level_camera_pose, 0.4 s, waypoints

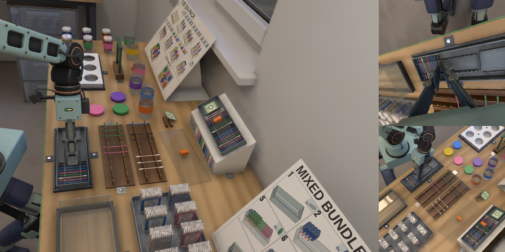R -209 669 621, 10 94 -32, -27 33 90, 14. Camera 701, 11 63 77, 98 -18 0
R448667405510594468473533590014

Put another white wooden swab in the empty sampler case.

R453660406510594468473533590013
